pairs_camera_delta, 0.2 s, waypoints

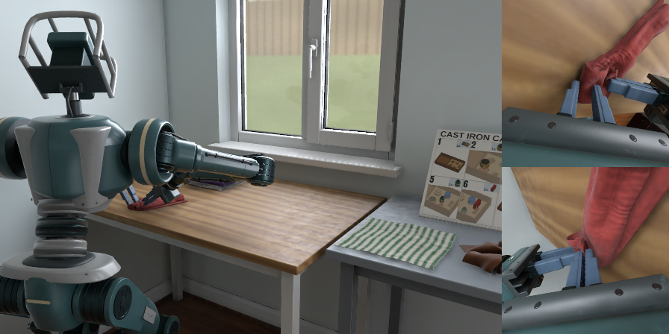R -372 120 1615, -73 54 43, 58 81 -3, 3. L -427 122 1626, 48 88 2, 80 -43 -43, 21. Base. Camera 1291, -1 -97 -24

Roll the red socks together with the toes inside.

R: position x=+0 y=-1 z=+0 rotation rx=+0.3 ry=-0.2 rz=+0.7 grip=+1 | L: position x=+4 y=+3 z=-1 rotation rx=+0.5 ry=+0.3 rz=+0.4 grip=-11 | base forward=+0 left=+0 turn_left=+0.0
